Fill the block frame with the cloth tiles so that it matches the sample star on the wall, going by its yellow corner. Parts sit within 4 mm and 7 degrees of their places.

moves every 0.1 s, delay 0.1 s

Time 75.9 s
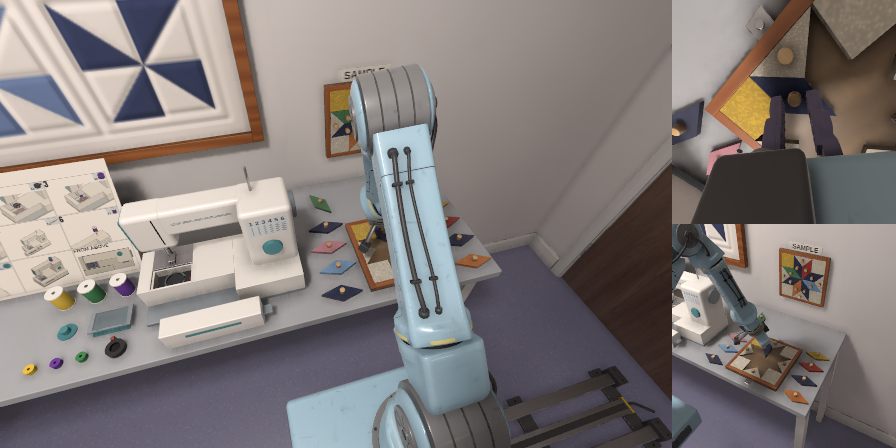C548 R533669399512592538595500470022e518550343

R483491503495495501500
R470496505492492502500
R457499507488488502500
R449501508486486502500
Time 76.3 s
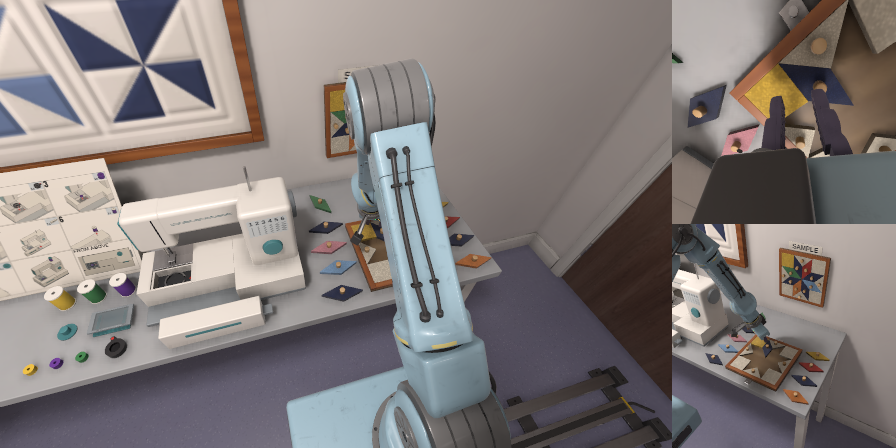C548 R520667401506596528598499482027e515550342

R447503508485486502500
R447505508485486502500
R453509507486487501500
R463510505489490500500
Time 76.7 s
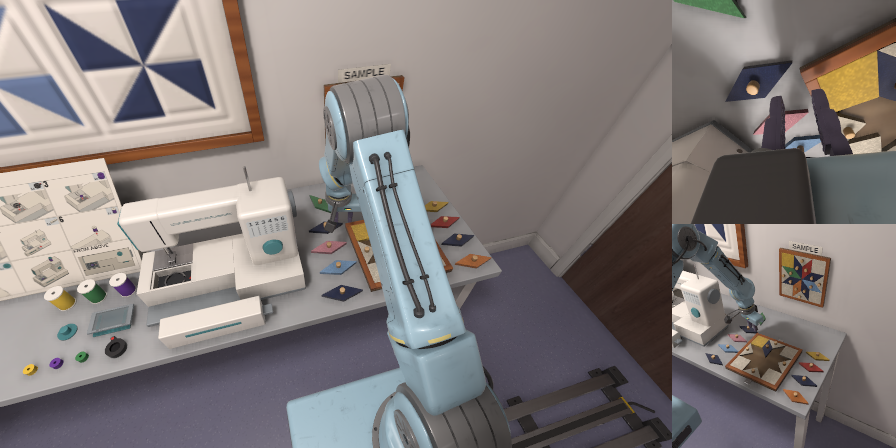C548 R499669404500600508600500502027e508558346

R475507503493493500500
R486504502496496500500
hold
R499501500
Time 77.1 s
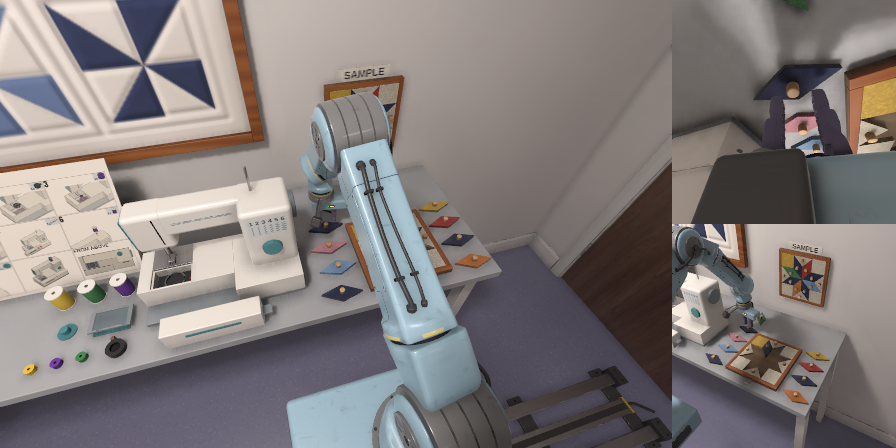C548 R491671406500600500600500509027e505563349

hold
hold
R500502500
R500505499
R500509499
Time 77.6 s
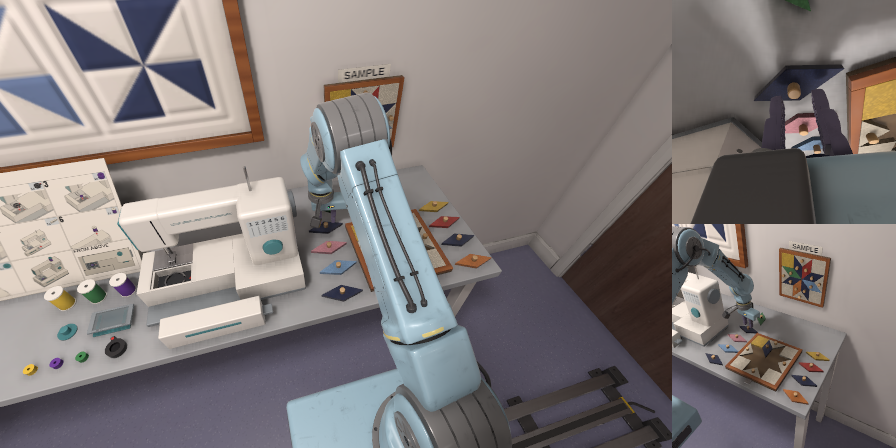C548 R491672405500600500600500509027e505564349

R501510500
R502509501
R502506500
R501503500
